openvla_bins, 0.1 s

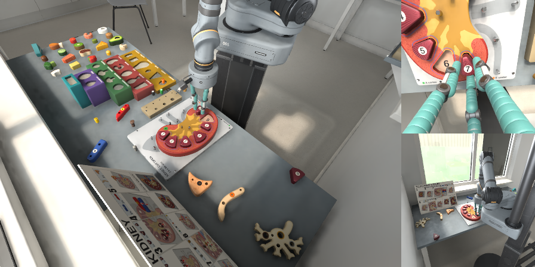R 1 -107 835, -5 60 80, -99 -15 5, 27. Base. Camera 653, 4 -60 -80

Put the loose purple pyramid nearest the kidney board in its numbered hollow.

128 130 130 128 128 128 41 128 128 128
